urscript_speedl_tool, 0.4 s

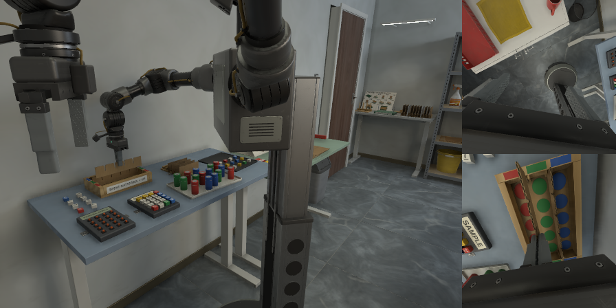R -516 427 1228, 0 100 0, -76 0 66, 2. L -228 111 375, 0 100 0, -18 0 98, 110. Base. Camera 545, 0 30 96, 100 -1 0

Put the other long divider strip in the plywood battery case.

speedl(in_tool([0.000, 0.000, 0.021, 0.00, 0.00, 0.00]), a=5) # right
rq_move(255) # right
speedl(in_tool([0.000, 0.000, 0.000, 0.00, 0.00, 0.00]), a=5) # left
rq_move(0) # left
set_base([0.000, 0.000, 0.000])
